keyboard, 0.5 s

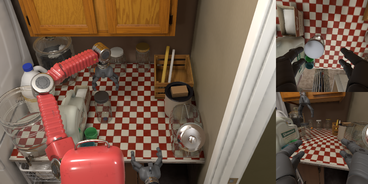R 11 1155 734, -15 14 98, 99 0 15, 104, tips 19 -60 146, 18 60 146, -18 60 146, -18 -60 147. L -198 1081 1118, 0 100 0, 100 0 1, 100, tips 19 58 146, 18 -58 146, -18 -58 146, -18 58 146. Camera 1343, -2 71 70, 100 2 0

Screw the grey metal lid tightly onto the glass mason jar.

esc
